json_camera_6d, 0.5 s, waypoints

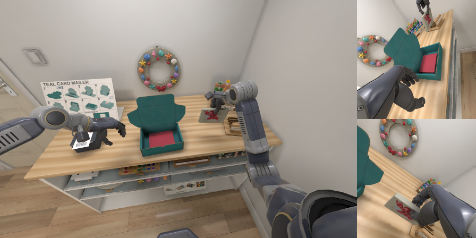R 191 -51 647, -2 62 79, -4 -79 62, 9, tips 16 31 125, 25 55 126, 7 54 126, -10 42 56, -22 42 51. L -277 87 554, 3 71 70, -63 55 -54, 44, tips 15 -17 124, 21 -76 125, 4 -76 125, -12 -77 122, -28 -79 109. Base. Camera 1431, 0 -74 -67
{"right": {"position": [0.191, -0.051, 0.647], "rotation": [-0.999, 0.022, -0.040, -0.043, -0.786, 0.617], "gripper": 0.009, "thumb": [0.016, 0.031, 0.125], "index": [0.025, 0.055, 0.126], "middle": [0.007, 0.054, 0.126], "ring": [-0.010, 0.042, 0.056], "little": [-0.022, 0.042, 0.051]}, "left": {"position": [-0.277, 0.087, 0.554], "rotation": [0.772, 0.429, -0.469, -0.635, 0.554, -0.539], "gripper": 0.044, "thumb": [0.015, -0.017, 0.124], "index": [0.021, -0.076, 0.125], "middle": [0.004, -0.076, 0.125], "ring": [-0.012, -0.077, 0.122], "little": [-0.028, -0.079, 0.109]}, "base": [0.000, 0.000, 0.000]}

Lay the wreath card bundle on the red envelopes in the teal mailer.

{"right": {"position": [0.007, -0.010, 0.636], "rotation": [-0.987, 0.098, -0.129, -0.139, -0.918, 0.370], "gripper": 0.000, "thumb": [0.017, 0.050, 0.118], "index": [0.022, 0.046, 0.122], "middle": [0.006, 0.044, 0.121], "ring": [-0.011, 0.043, 0.056], "little": [-0.022, 0.042, 0.051]}, "left": {"position": [-0.277, 0.087, 0.554], "rotation": [0.772, 0.429, -0.469, -0.635, 0.554, -0.538], "gripper": 0.045, "thumb": [0.015, -0.016, 0.124], "index": [0.021, -0.076, 0.125], "middle": [0.004, -0.077, 0.126], "ring": [-0.012, -0.077, 0.122], "little": [-0.027, -0.078, 0.109]}, "base": [0.000, 0.000, 0.000]}
